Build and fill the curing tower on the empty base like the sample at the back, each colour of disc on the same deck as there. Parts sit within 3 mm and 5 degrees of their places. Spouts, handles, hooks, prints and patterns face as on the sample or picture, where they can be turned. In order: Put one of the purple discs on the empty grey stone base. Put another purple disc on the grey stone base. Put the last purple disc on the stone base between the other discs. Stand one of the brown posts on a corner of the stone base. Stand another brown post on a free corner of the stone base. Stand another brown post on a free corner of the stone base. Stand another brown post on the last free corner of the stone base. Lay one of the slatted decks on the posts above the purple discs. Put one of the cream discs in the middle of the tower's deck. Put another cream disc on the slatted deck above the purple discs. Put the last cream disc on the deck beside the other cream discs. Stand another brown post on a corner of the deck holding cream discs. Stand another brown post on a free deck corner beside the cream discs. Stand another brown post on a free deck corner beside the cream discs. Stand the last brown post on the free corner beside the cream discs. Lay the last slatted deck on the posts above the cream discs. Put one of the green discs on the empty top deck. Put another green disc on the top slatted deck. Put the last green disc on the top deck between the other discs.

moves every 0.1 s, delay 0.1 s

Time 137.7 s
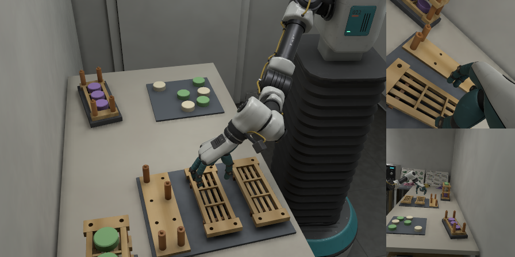C538 R513699451500600500403500475066t515506624i524587626m506587625r490540566l479539560e566671531

R502522500
R501520501i500507500
R501513502t500498500
Ri500503500
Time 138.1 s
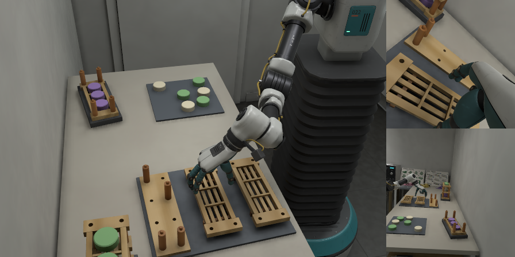C538 R513707451500600500403500475096t515491624i524601626m506602625r490540566l479539560e567673532

R500498501
hold
hold
R501503501
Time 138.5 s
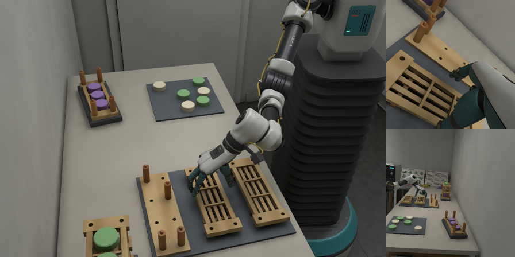C538 R512708451500600500403500475096t515491624i524601626m506603625r490540566l479539560e567673532

R501509501
R502515501
R501515501
R501514502
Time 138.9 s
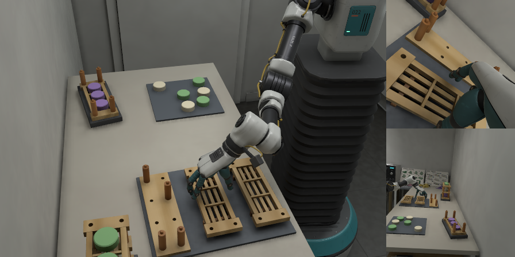C538 R512712451500600500403500475096t515491624i524601626m506603625r490540566l479539560e567674532

R501511502
R502507502
hold
hold
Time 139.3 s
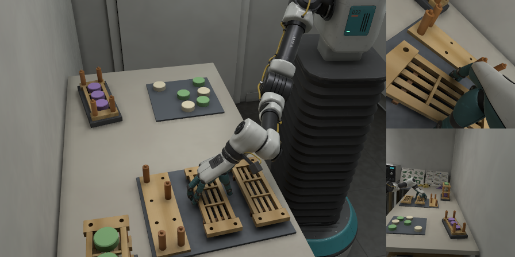C538 R512717451500600500403500475096t515491624i524601626m506603625r490540566l479539560e568674533

hold
Rt500506501i500498500m500495500
Ri500498500
Rt500505500i500502499m500495500
R501498501t500499500i500506498m500495500
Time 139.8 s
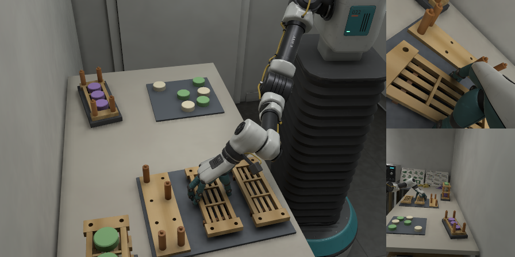C538 R512717451500600500403500475089t515495625i523598627m506598625r490540566l479539560e568674533

Rm500495500
Rm500495500
Rm500499500
Rt500512502i500498501m500495500r500500499l500500499
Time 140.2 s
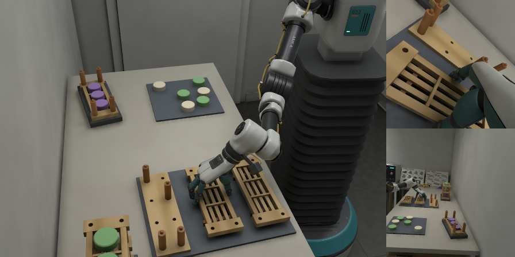C538 R512717451500600500403500475090t515493624i523600626m506594625r490540566l479539560e568674532

Rt501524503i500493502m500490500r500500497l501500497
Rt501532502i500488503m500485499
R501497501t500528501m500483498r500500497l501501497
R501492501r500500497l501500497
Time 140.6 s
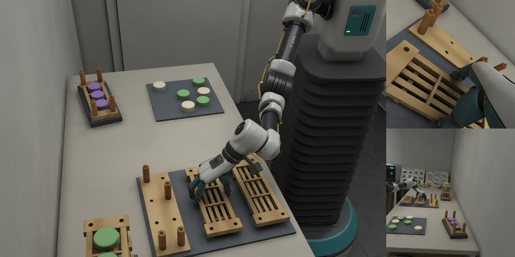C538 R512717451500600500403500475082t516499626i524597627m506595625r490540563l479539557e568674532

R500485501500499500500r500500497l500500498
R497475499500495500500r500500497l500500498
R493468497500490500500r500500497l500500498
R488466495500486500500
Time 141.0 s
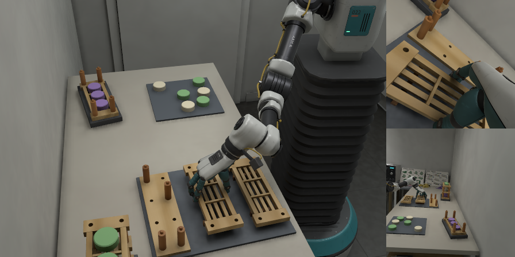C538 R511710450500600500405500468082t515499626i524597627m506595625r491540559l479540554e566673532

R486469494500483500500r500501498l500501498
R485473493499481500500
R485476493499481500500
R485477493499481500500t500526501r499501499l500501499
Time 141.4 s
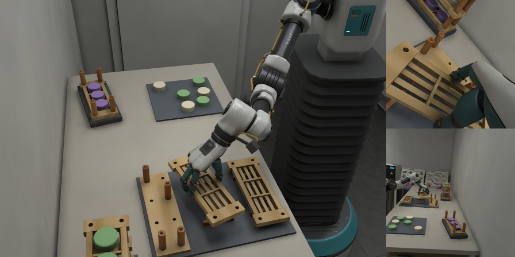C538 R505700447500600500415500447082t515499626i524597627m506595625r491541558l479541552e559669532

R486477493500481500500
R486478493500481500500
R486479494500483500500r500501499
R489483495499486500500
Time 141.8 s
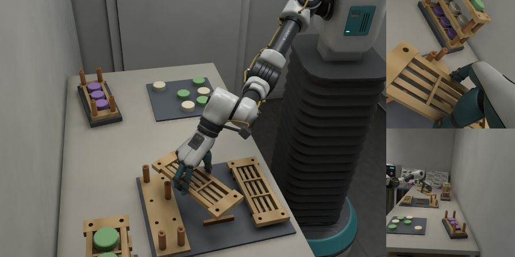C538 R499692444500600500431501427082t515499626i524597627m506595625r490542557l478541551e554661530

R492487497499490501500
R497492499499494501500
hold
hold
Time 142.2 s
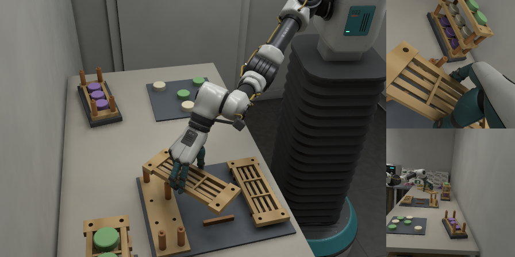C538 R497689442500600500439499421082t515499626i524597627m506595625r490542556l478541551e553658529

hold
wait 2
B499499498
B496495492
B492490483
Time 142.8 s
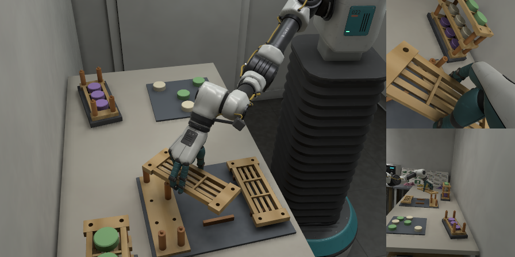C538 R496689443500600500438499421082t515499626i524597627m506595625r490542556l478541551e551658531

B487485474
B482480466
B478476458
B475473452
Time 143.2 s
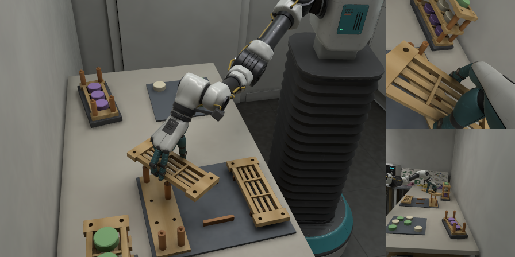C538 R477690461499600500432499427082t515499626i524597627m506595625r490542556l478541551e538658547

B473470447
B471468444
B470468442
B470468442
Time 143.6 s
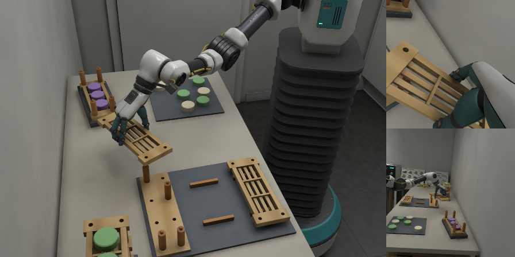C538 R445690500500600500422499438082t515499626i524597627m506595625r490542556l478541551e518658576

R503496502500500500500 B471468443
B472469445
R502497501 B474472450
B477475455
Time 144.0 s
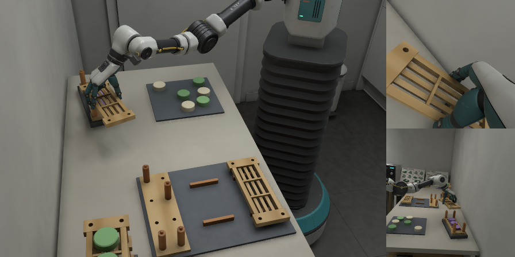C538 R419689546500600500413500452082t515499626i524597627m506595625r490542556l478541551e504658607

B481479463
B485483470
B489488478
B494493488
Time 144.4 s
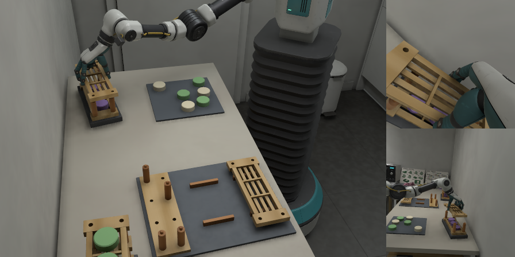C538 R407689576500600499408500461082t515499626i524597627m506595625r490542556l478541551e498658626

hold
hold
hold
Rt501525501i499490502m500482499r500501499
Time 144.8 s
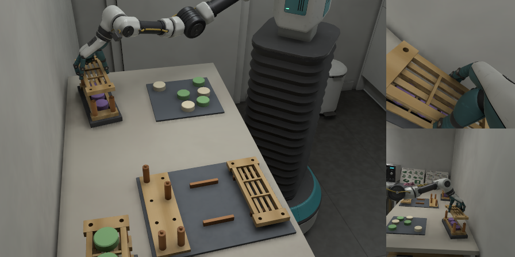C538 R406689580500600500407500462082t515499626i524597627m506595625r490542556l478541551e497658627

hold
hold
hold
hold
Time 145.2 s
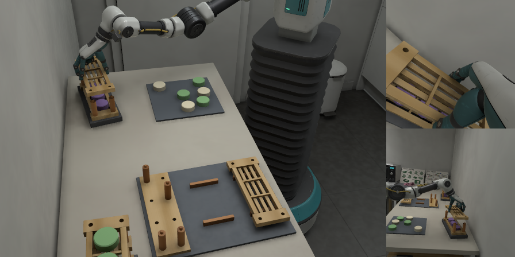C538 R405689580500600500407500462082t515498626i523597627m507594626r490543556l478541551e497658628

hold
R503504501499500501500
R503511501
R502515502499499501500
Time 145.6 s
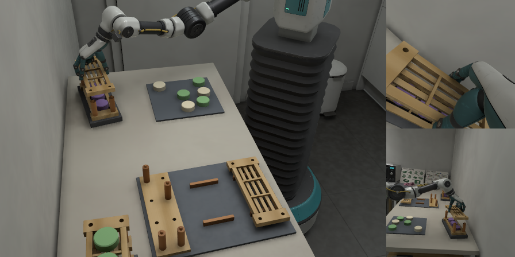C538 R406691580499600499407499462082t515498625i523597627m507594626r490543556l478541551e498660629

R502512501
R502508501
R502505500
R502503500
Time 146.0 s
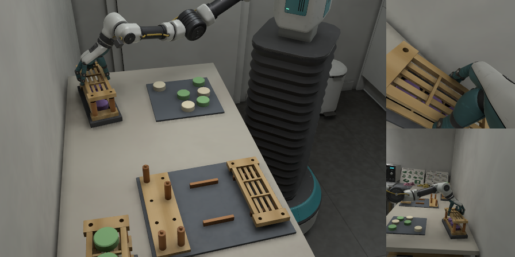C538 R405696580499600498408498461082t515498625i523597627m507594626r490543556l478541551e498661629

R502503501
hold
R502499501
hold
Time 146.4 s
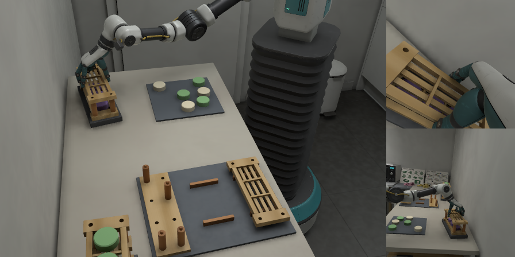C538 R405698580499600498408498461082t516498625i523597627m507594626r490543556l478541551e498661629

hold
Rt500513502i499496501m500492500
R502498501t501500500i500501500m500499500
Rt500498500i500502500m500502500
Rt500497500m500504500
Rt500495499i500502499m500512500r500499502l500499501
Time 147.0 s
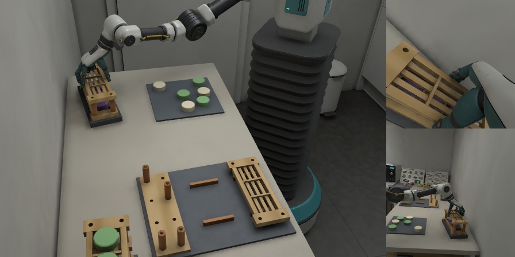C538 R405698580499600499408498461088t516495625i523598627m507596626r490543556l478541551e498661629

R502496501t500494498i500505498r500497503l501497503
R502490500i500506498m500507499r500498506l500498505
R503483500r500499504
R508475500500499501500i500503500l500500502
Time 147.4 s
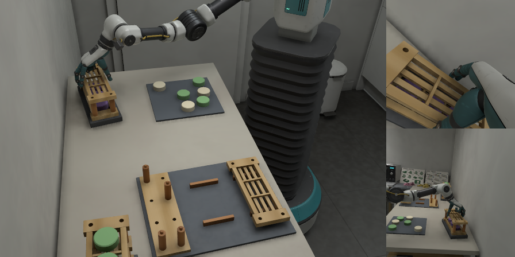C538 R406696580499600499408498461096t516489623i523604625m507606626r490540560l478539555e498661629

R515472500500496500500t499499500r500500502l501500502
R530478499500492500500
R543488497500488500500r500500502
R554500496501485500500r500500502l500500502
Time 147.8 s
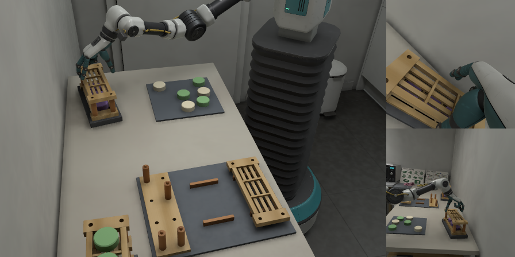C538 R413688580498600498411498455096t515487623i523604625m507607625r490540563l479539557e499667636

R557505496500483499500r500500502
R558511495500483499500r500500502
R557513495500483499500r500500502l500500501
R557514495501483499500
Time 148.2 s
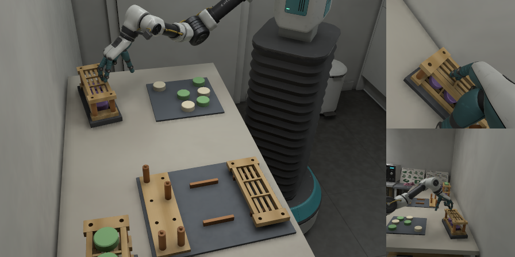C538 R434691578498600499422498437096t515488623i523604625m507607625r490540565l479539559e504678649

R557513495501483499500
R557513495500483499500
R557513495500483499500
R557513495500484499500
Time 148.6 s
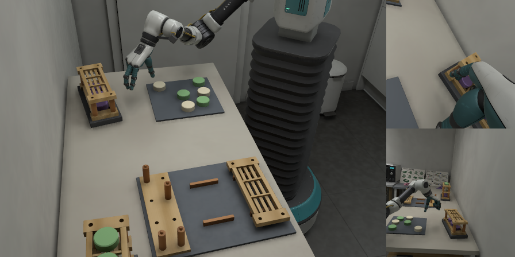C538 R455696576498600499438498421096t515488623i523604625m507607625r490540566l478539559e511685657

R557514495500484499500
R556513495500484499500
R556513495501483499500
R554514495501484499500
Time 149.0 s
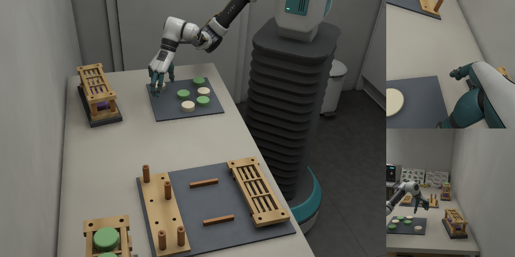C538 R477702575499600499457499410096t515488623i523604625m507607625r490540566l478539559e522693658

R549515495501486499500
R534516497500490500500
R520515498500494500500
R507511500
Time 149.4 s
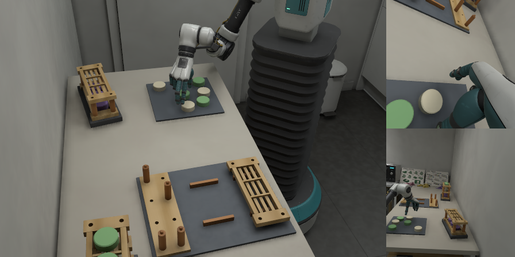C538 R494708573499600500473500404096t515488623i523604625m507607625r490540566l478539559e534699657

hold
hold
R501498499
hold
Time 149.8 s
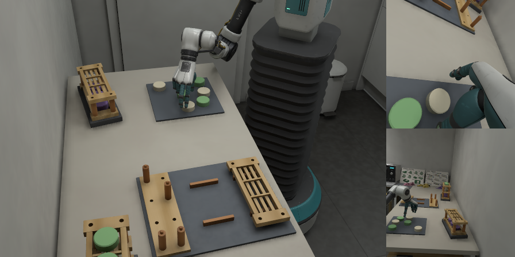C538 R494711573500600500474500403096t515488623i523604625m507607625r490540566l478539559e535700657

R502499499t500505501i500496500m500495500
R501501500i500496500
R501502500t500505501i500497500m500495500
R501502500t500507500m500495500
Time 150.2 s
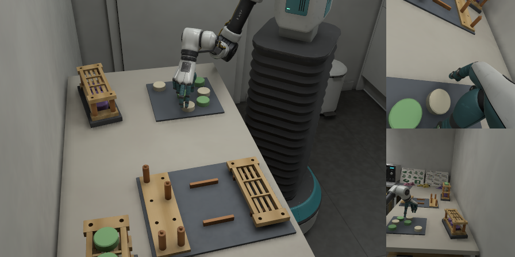C538 R494711573500600500474500403092t515492624i523597627m507602625r490540566l478539560e535700657

R501502500i501503498m500495500
R501503499t500505500i501507498m500495500
R501503499t500506500i501509497m500495500
R501502499t500507500m500495500
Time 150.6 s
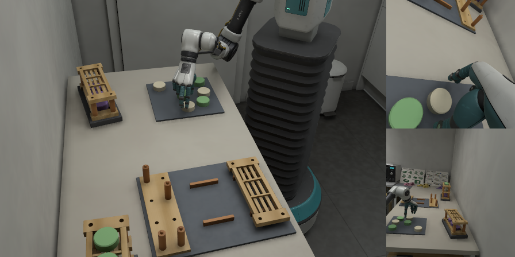C538 R494712573500600500474500403083t515499624i523597627m506596625r490540566l478539559e536700657

R501502499t500506500m500495500
R501502499t500506500m500495500
R501502499t500506500m500495500
R501502499t500505500m500495500
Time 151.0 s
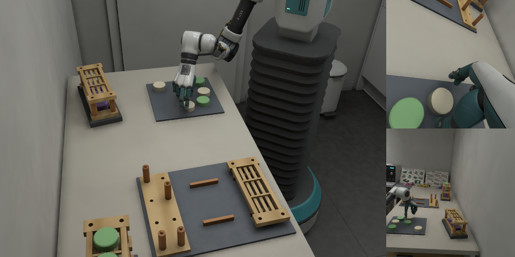C538 R494714573500600500474500403073t515507624i524599626m506590625r490540566l478539559e536700657

R501506499t500505500m500495500
R501512500t500504500m500495500
R501513500t500504500m500495500
Rt500503500m500495500
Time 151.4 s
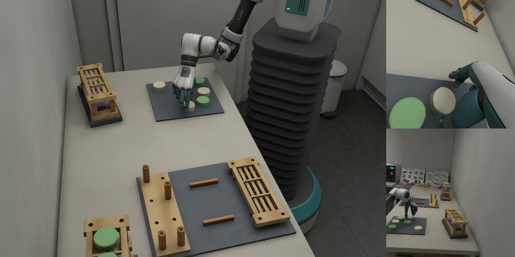C538 R494717573500600500474500403064t515513624i524600626m506584625r490540566l478539559e538701658

Rt500503500m500495500
Rt500503500m500495500
Rm500495500
Rt500499500i500504499m500499500
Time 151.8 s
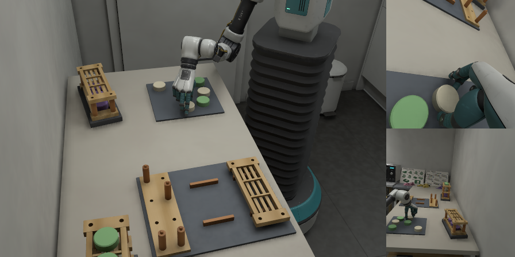C538 R494719573500600500474500403059t515515624i524600626m506578625r490540566l478539559e538701658

Rt500505500i500501500m500498500r500500499l501500499
Rt500512499i500497501m500495499r500500497l501500497
Rt501516498i500494502m500493498
Rt501513498r500500497l501500497
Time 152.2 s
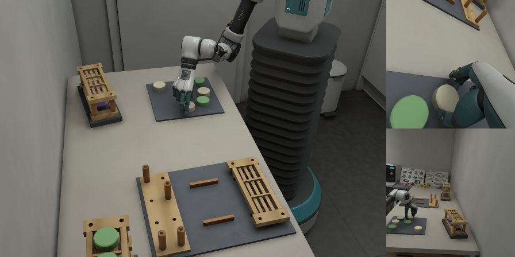C538 R494719573500600500474500403055t516518624i524598627m506579626r490540564l479539557e538701658

Rt500513498i500496501m500490498r500500497l501501497
Rm500488497
Rr500500497l500500498
Ri500499500r500500497l500500498
hold
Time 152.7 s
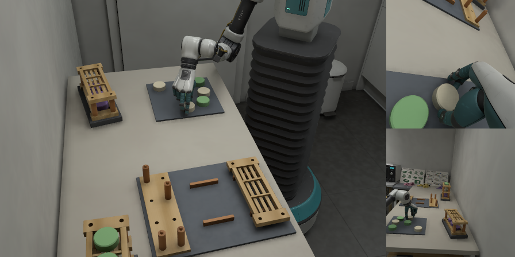C538 R494719573500600500474500403053t516519624i524594628m506579625r491540560l479539554e538701658

Rr499501497l500501498
R501499499
hold
hold
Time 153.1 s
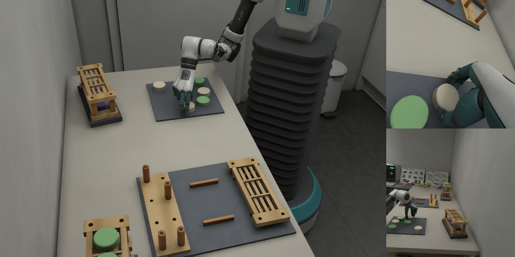C538 R494719572500600500474500403052t516519624i524593628m506579625r490541557l479540551e538701658

Ri500499500r500502499l500501499
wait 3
R501498500
R500493500
R497487500500501500500
R486481501500504500500
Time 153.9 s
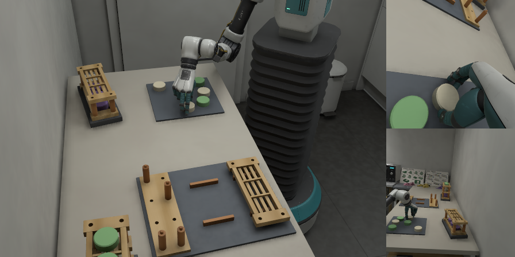C538 R494718572500600500474500404052t516519624i523592628m506579625r490543556l478541551e537701657

R473478502500508500500
R459477503500512500500
R452477504500515500500
R448477505500516500500
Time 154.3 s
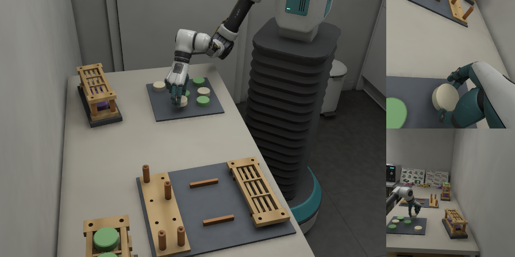C538 R482710573500600500463500407052t516519624i523592628m506579625r490543556l478541551e524695658

R448477505500516500500
R448477505500516501500
R449477505500516501500
R449477505500516501500t498512498
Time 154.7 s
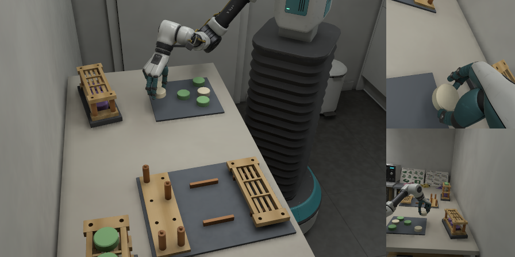C538 R461702575500600500444500417052t516519624i523592628m506579625r490543556l478541551e512686656

R448477505500516501500
R449478505500516501500
R449477505500516501500
R449477505500516501500
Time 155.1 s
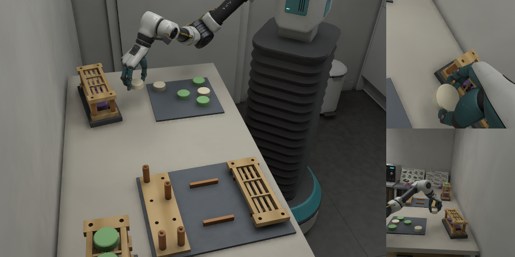C538 R441694577500600500427500431052t515519624i523592628m506579625r490543556l478541551e504678648

R449477505500516501500
R449478505500515501500
R450479504500515501500t501513498
R455485504500514501500
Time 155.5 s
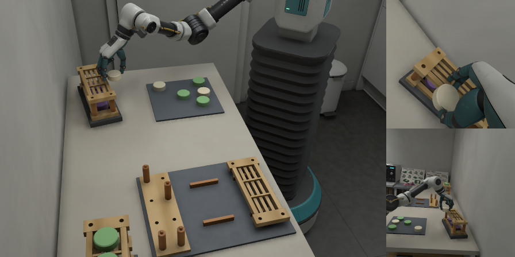C538 R420686579501600500414500448052t514519624i523592628m506579625r490543556l478541551e499666636

R463494503501512501500
R476505503501508502500
R489511501
R498510500500501501500
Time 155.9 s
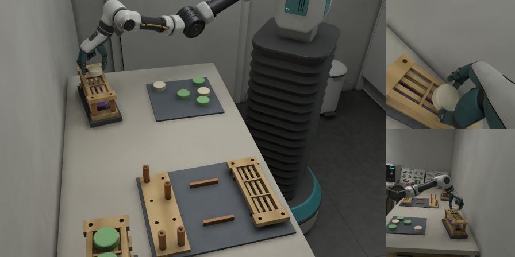C538 R406685580500600500408500461052t515519624i523592628m506579625r490543556l478541551e497657628

R501503500
hold
R503498500500500501500
hold
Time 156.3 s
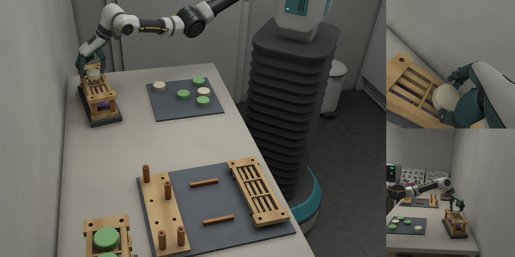C538 R406687580500600500408500462052t515519624i523592628m506579625r490543556l478541551e497657627

R502498501
R502500501
R503505502499500500500
R503509502
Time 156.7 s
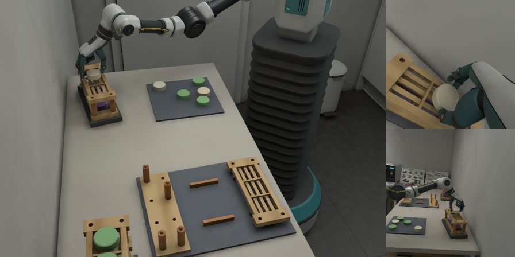C538 R406688580499600500408500462052t515519624i523592628m506579625r490543556l478541551e497658628

R502510502
R502509501
R503508500
R502504500
